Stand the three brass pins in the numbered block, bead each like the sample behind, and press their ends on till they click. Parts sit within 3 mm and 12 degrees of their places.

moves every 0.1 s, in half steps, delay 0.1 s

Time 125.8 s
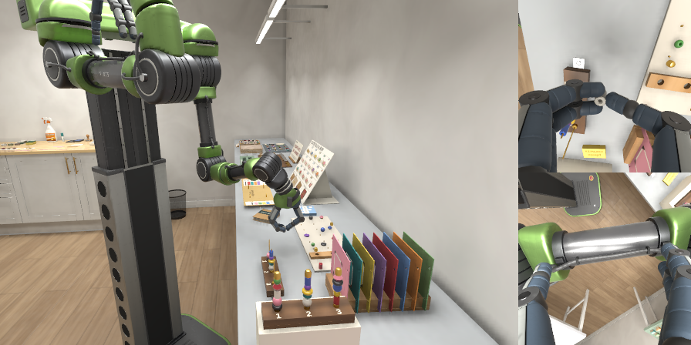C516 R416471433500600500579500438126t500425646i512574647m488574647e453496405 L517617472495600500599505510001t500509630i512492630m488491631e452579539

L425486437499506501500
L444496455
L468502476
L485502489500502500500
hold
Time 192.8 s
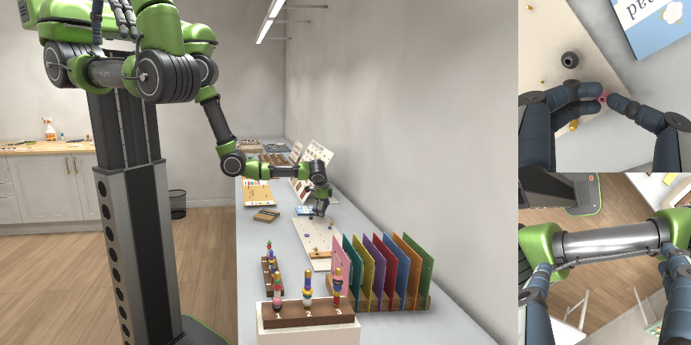C516 R416471433500600500579500438126t500425646i512574647m488574647e453496405 L570638553500600500560500580005t500511629i512489631m488489631e473576545

L443456397500518500500
L435460384500520500500
L432464379500522500500
L432466379499522501500
L433468377499524501500
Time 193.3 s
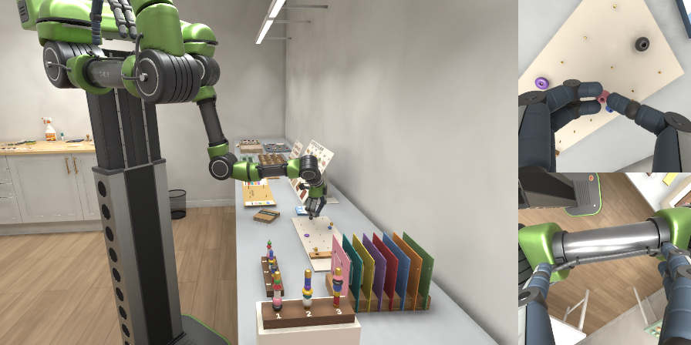C516 R415471433500600500579500438126t500425646i512574647m488574647e453496405 L557630529501600500571499571005t500511629i512489631m488489631e462578542

L433470377499524501500
L433472377499526501500
L432472376499526501500
L432472376499528501500
L433472374499528501500
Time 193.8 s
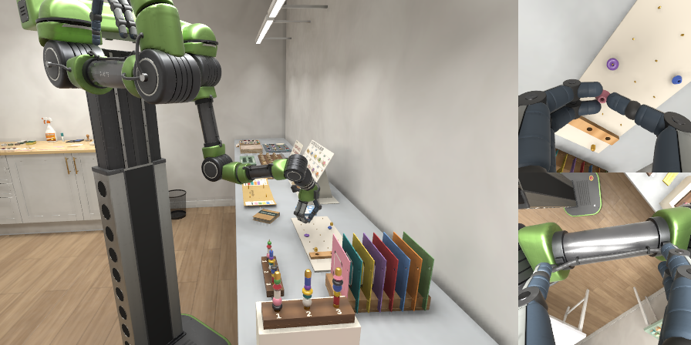C516 R416471433500600500579500438126t500425646i512574647m488574647e453496405 L544624502500600500583500556005t500511629i512489631m488489631e457579539

L434474376499528501500
L434476376499526501500
L432478376497526500500
L432480376499526501500
L432480376499526501500
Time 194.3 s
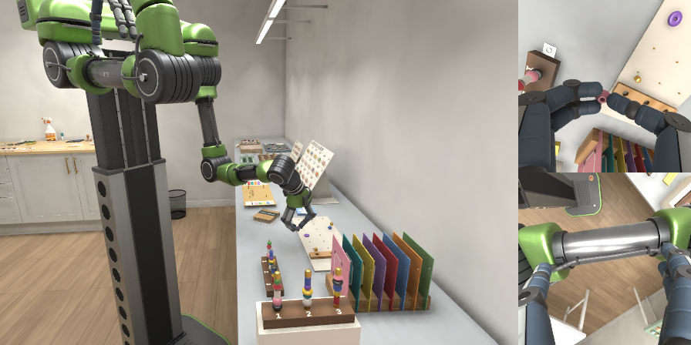C516 R416471433500600500579500438126t500425646i512574647m488574647e453496405 L530619475500600500592500539005t500511629i512489631m488489631e458578533

L432482376499524501500
L432484376497524500500
L432484376499522501500
L433486377499520501500
L435488381500518500500
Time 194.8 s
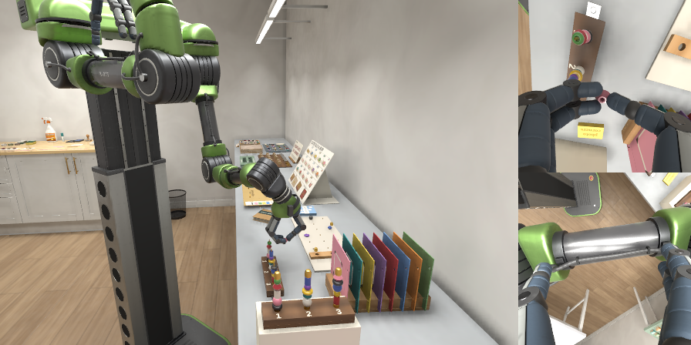C516 R415471433500600500579500438126t500425646i512574647m488574647e453496405 L518616451500600500597500524005t500511629i512489631m488489631e459576523

L446496402499516499500
L460502428
L477504463499506501500t500499501i500502499m500503498
L489502485
hold
